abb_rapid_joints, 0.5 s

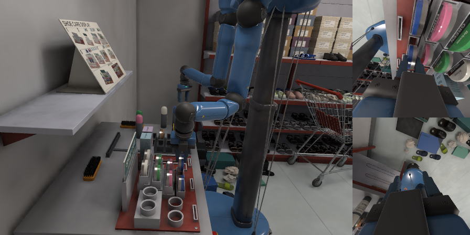R joints 52 -2 101 1 -99 0, 295 -484 927, 1 0 -100, -79 -62 -1, 59. L joints 43 -2 101 11 -109 49, 330 397 934, 0 -25 -97, 100 0 0, 21. Torso joints 836. Base. Camera 381 1239 1421, -2 -94 -35, -100 0 5
T_ROB_R: MoveAbsJ [51.7,-2.2,101.3,0.6,-99.0,0.3], vmax, fine, tool0;
T_ROB_R: g_MoveTo 59.5;
T_ROB_L: MoveAbsJ [43.5,-1.9,101.2,11.0,-109.1,49.4], vmax, fine, tool0;
T_ROB_L: g_MoveTo 20.7;
Set_torso [835.8];
Set_base [0.0,0.0,0.0];

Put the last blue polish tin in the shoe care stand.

T_ROB_L: MoveAbsJ [43.5,-2.0,100.3,11.0,-107.9,49.1], vmax, fine, tool0;
T_ROB_L: g_MoveTo 11.7;
Set_base [0.0,0.1,0.0];
